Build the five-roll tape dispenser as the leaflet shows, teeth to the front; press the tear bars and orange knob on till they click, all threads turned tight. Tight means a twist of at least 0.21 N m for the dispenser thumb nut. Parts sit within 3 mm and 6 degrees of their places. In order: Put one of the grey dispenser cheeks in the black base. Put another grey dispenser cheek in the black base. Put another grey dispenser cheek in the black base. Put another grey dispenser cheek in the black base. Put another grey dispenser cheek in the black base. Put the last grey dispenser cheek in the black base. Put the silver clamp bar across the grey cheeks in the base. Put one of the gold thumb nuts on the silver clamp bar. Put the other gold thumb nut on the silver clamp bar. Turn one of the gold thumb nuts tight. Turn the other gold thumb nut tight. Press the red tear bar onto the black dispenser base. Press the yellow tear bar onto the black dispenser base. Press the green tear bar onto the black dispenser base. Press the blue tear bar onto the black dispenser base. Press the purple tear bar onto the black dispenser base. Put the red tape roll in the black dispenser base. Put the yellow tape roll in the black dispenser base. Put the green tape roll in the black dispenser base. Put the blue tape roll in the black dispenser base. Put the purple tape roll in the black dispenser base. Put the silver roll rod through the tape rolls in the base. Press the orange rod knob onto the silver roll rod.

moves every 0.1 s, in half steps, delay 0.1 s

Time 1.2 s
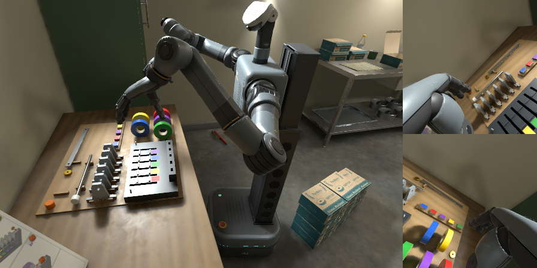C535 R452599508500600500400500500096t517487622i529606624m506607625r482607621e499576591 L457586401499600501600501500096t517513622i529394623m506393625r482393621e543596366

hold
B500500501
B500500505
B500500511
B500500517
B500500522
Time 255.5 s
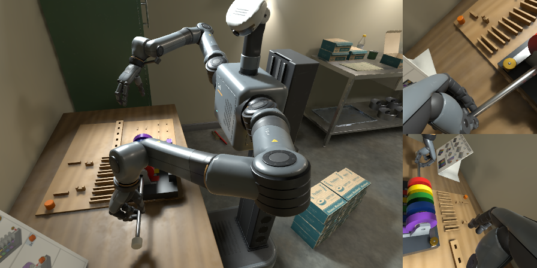C535 R427608478499600501441500419096t516491623i529602625m506603624r487540566e505558560 L455645359545589508588455515006t516464623i524442625m506442624r486457556e534570317

L497500509
L498500512
L500498513
L498498512
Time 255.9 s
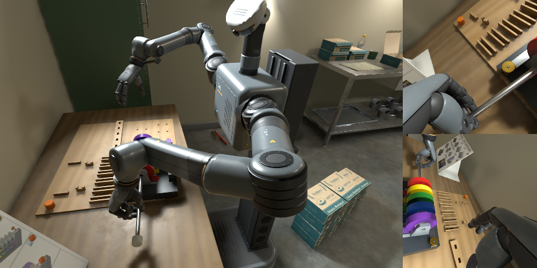C535 R427608478499600501441500419096t516491623i529602625m506603624r487540566e505558560 L454645360544589510588455515006t516464623i524442625m506442624r486457556e533571317

L498498512
L498498512
L498500510t506474489i499517493
hold
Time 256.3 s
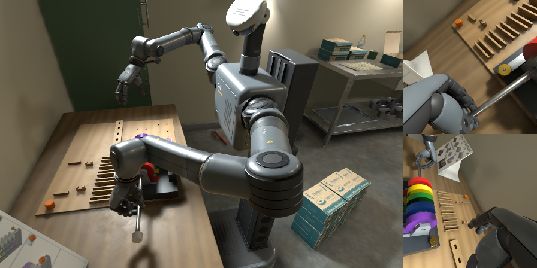C535 R427608478499600501441500419096t516491623i529602625m506603624r487540566e505558560 L453645363544589509588455515006t516464623i524442625m506442624r486457556e531571317

hold
hold
L499498515499500504500
L497498531499500508500
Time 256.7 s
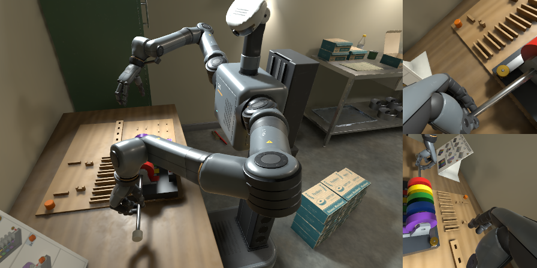C535 R427608478499600501441500419096t516491623i529602625m506603624r487540566e505558560 L453645364544589509588455515006t517464623i524442625m506442624r486457556e531571317

L494498545498500512500
L494498551497500514500
L495498556497500514500
L495498556499500515500e476506506
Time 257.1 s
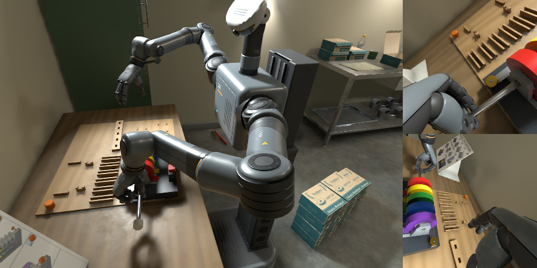C535 R427608478499600501441500419096t516491623i529602625m506603624r487540566e505558560 L452645374536593508592463516006t517464623i524442625m506442624r486457556e528573317

L493498555498500516500e474506508
L494498553498500516500
L496500547498500512500
L495500537499500508500
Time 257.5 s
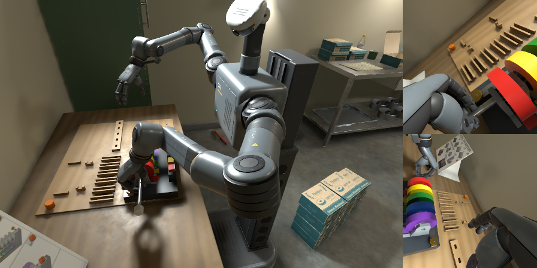C535 R427608478499600501441500419096t516491623i529602625m506603624r487540566e505558560 L450645385525597506595474516006t517464623i524442625m506442624r486457556e523575319

L497500520500500506500
L500500506
hold
hold
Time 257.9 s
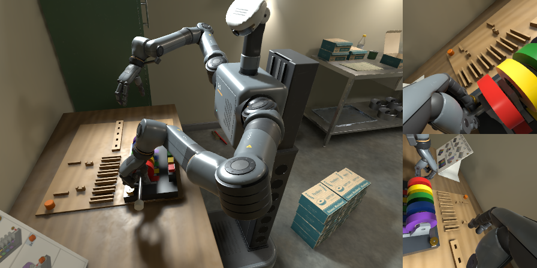C535 R427608478499600501441500419096t516491623i529602625m506603624r487540566e505558560 L450645389521598506596478516006t517464623i524442625m506442624r486457556e520576319

Lt502486496i499509497m500506497
Lt499500500i500501500m500501500
Lt500501500i500499500m500499500
L501496498498498499500t500501500i500498500m500498500
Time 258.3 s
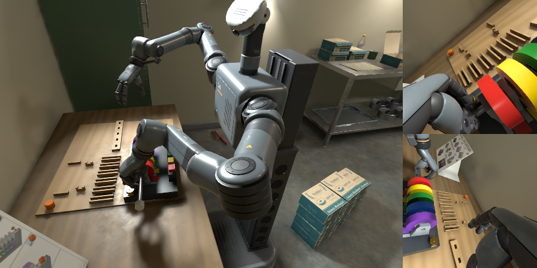C535 R427608478499600501441500419096t516491623i529602625m506603624r487540566e505558560 L450645389521597506596478516008t516466624i525441626m506441625r486457556e520576319

L500482500t501501499i500498499m500498499
L501466498502500501500t501502500i500497500m500497500
L508460473512500502500t500507500i501492500m500493500r500501504
L517462447522498504500m500494500r500501505
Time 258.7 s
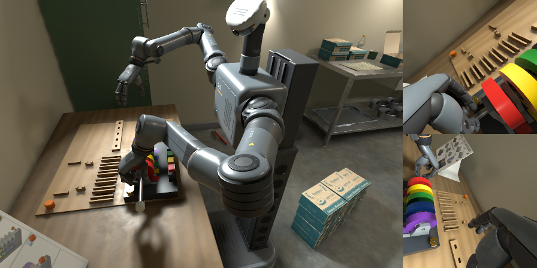C535 R427608478499600501441500419096t516491623i529602625m506603624r487540566e505558560 L450640388521597507596478517013t517468623i525438625m506438624r486457556e521575319

L524478428530494506500i500496499m500496500r500501505
L527494420533492508500r500501505
L528502417536492507500r500501505
L527502418534494506500r500501504
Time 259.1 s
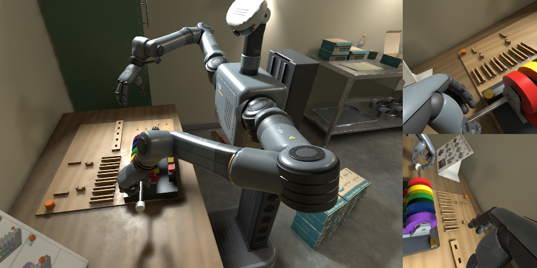C535 R427607478499600501441500419096t516491623i529602625m506603624r487540566e505558560 L455636373516594530596479516024t517473624i525433624m506433624r487459563e544567316

L526504418534492506500
L526510422534492506500r500500501
L517534447526494505500
L507558481518496504500
